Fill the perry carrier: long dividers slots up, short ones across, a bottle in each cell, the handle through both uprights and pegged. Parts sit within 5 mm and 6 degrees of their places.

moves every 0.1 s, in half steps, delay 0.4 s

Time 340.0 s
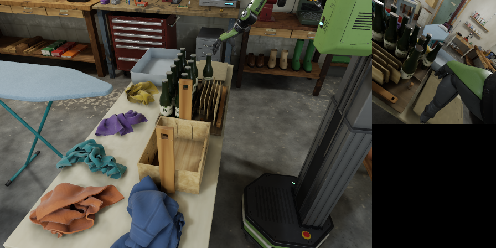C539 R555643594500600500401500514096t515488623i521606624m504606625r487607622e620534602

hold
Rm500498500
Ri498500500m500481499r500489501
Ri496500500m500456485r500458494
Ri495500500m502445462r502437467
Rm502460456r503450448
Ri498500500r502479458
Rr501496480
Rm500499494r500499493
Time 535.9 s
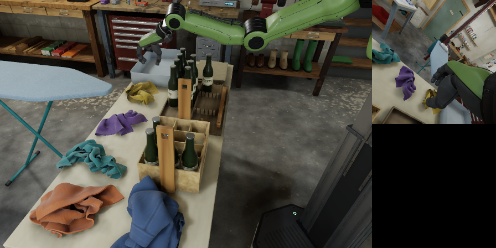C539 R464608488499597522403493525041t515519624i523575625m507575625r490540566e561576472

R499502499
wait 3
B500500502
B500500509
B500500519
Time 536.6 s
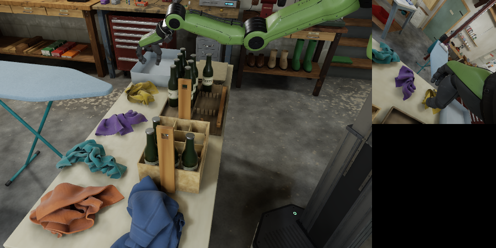C539 R464609488499597523403493525041t515519624i523575625m507575625r490540566e561576472

R500500497 B500500530
R500500494 B500500540
B500500549
R500500497 B500500557
R500500497500500500500 B500500564
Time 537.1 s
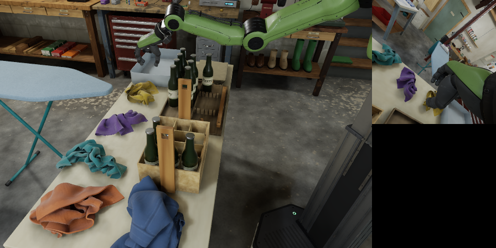C539 R462609483499597522403493522041t515519624i523575625m507575625r490540566e559576470

B500500570
B500500575
B500500579
R501498499 B500500582
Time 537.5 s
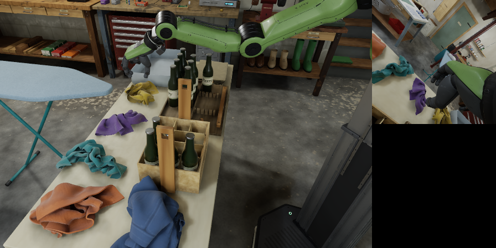C539 R455609455496597522401494509041t515519624i523575625m507575625r490540566e553576456

B500500584
B500500584
B500500583
B500500580
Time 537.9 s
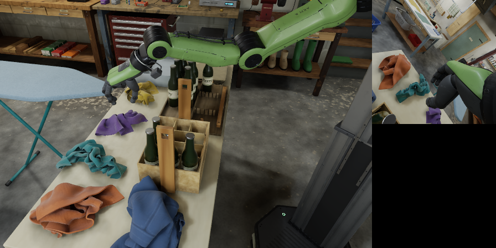C539 R451609410491598520401494487041t515519624i523575625m507575625r490540566e546576431

B500500576
B500500572
B500500566
B500500559
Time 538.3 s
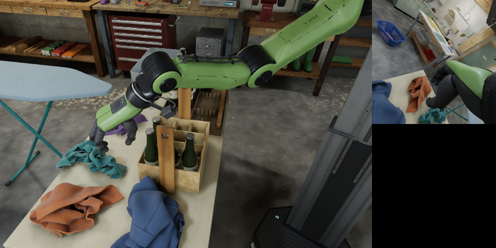C539 R458609360486598518407494463041t515519624i523575625m507575625r490540566e545576403

R499500501 B500500551
B500500541
B500500532
B500500522
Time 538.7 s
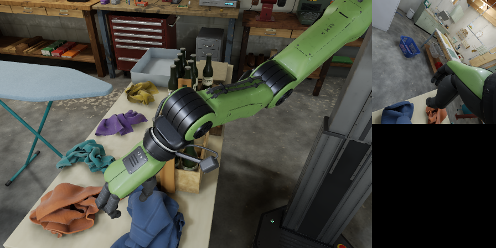C539 R474609319483597514417494445041t515519624i523575625m507575625r490540566e550576380

R499500501 B500500512
R497500503 B496500504
B486500500
R502498504 B471500499
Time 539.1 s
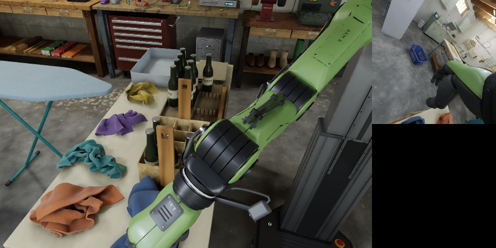C539 R488609296481597512425494435041t515519624i523575625m507575625r490540566e556576366

B457500499
B447500499
B441500500
B441500500
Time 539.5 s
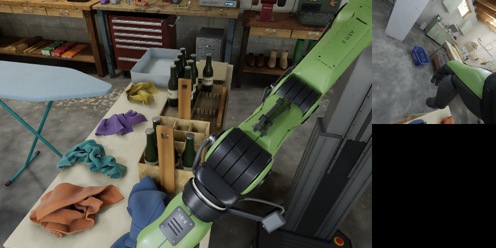C539 R490609294481597512426494433041t515519624i523575625m507575625r490540566e557576366

B446500500
B455500500
B468500500
B484500500
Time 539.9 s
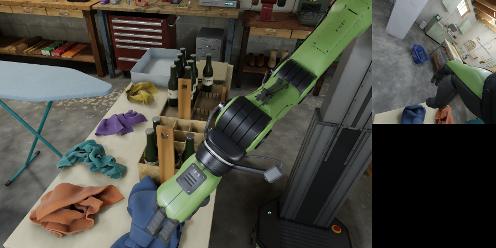C539 R496608315481597512426493433041t515519624i523575625m507575625r490540566e563576386

B496500496
B501500489
B501500477
R497500503 B500500466
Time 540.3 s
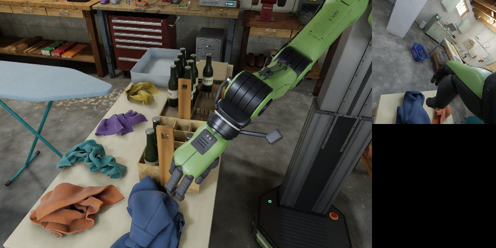C539 R502608334481597511426493433041t515519624i523575625m507575625r490540566e568576405

R498496511 B500500455
R499496510500502500500 B500500446
B500500438
B500500431
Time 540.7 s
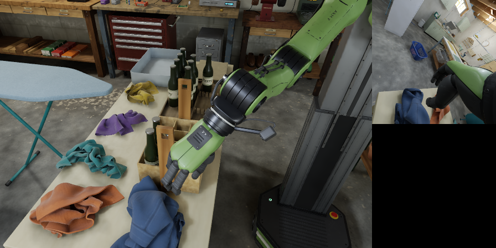C539 R498609338481597513424494435041t515519624i523575625m507575625r490540566e567576409

R500500497 B500500426
B500500421
B500500419
R500498503 B500500417
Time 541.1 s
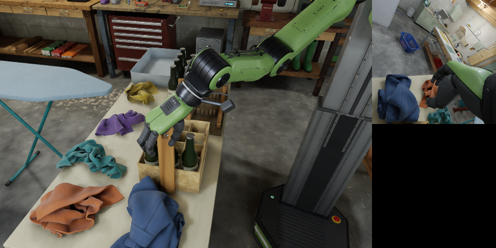C539 R482609368484597515415494448041t515519624i523575625m507575625r490540566e561576425

B500500418
B500500419
B500500423
B500500427
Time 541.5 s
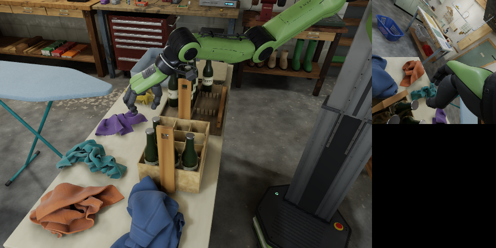C539 R467609412488597519405494469041t515519624i523575625m507575625r490540566e557576451

B500500434
R501500499 B500500442
R501500496 B500500451
R501500496500500500500 B500500460
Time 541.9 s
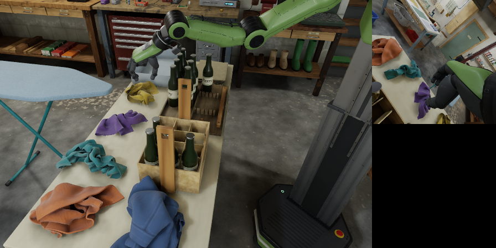C539 R462609461492597521401494492041t515519624i523575625m507575625r490540566e559576478

B500500470
R500498497 B500500481
hold
R500500494
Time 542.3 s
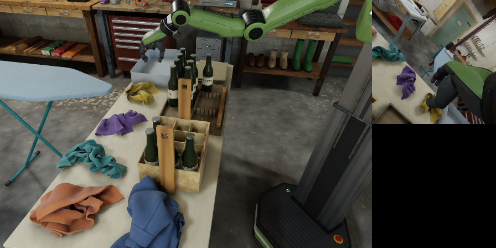C539 R466609498496597522401494509041t515519624i523575625m507575625r490540566e564576497

R501500496
hold
hold
hold
